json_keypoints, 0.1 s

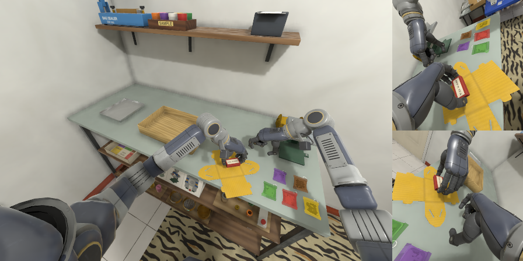R 593 -147 880, 1 7 -100, 19 98 7, 38, tips 15 10 114, 15 83 115, 6 43 74, -10 40 67, -21 39 60. L 517 -34 862, 0 0 -100, -41 91 0, 56, tips 15 -13 125, 21 -83 125, 4 -84 125, -12 -79 122, -28 -80 109. Base. Camera 116 21 1371, 72 19 -66, 25 -97 0
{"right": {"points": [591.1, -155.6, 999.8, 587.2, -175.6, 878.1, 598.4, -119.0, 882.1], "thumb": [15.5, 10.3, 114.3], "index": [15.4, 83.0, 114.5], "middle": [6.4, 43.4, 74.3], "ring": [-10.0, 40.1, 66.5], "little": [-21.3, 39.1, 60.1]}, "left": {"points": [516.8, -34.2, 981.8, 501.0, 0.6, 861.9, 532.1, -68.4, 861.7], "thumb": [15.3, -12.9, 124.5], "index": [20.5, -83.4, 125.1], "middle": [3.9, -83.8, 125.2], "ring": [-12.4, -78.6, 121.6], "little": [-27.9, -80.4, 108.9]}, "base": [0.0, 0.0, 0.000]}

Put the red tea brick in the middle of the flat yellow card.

{"right": {"points": [591.0, -155.5, 1000.0, 587.0, -175.8, 878.2, 598.4, -118.7, 882.3], "thumb": [15.4, 10.2, 113.8], "index": [15.3, 83.0, 114.0], "middle": [6.4, 43.4, 75.0], "ring": [-9.9, 40.2, 66.8], "little": [-21.0, 39.1, 60.4]}, "left": {"points": [516.6, -33.6, 980.3, 503.9, -6.0, 860.4, 528.8, -61.4, 860.3], "thumb": [15.4, -23.9, 123.5], "index": [21.1, -76.0, 125.4], "middle": [4.1, -80.0, 124.8], "ring": [-12.4, -78.4, 121.5], "little": [-27.8, -81.2, 109.0]}, "base": [0.1, 0.1, 0.000]}
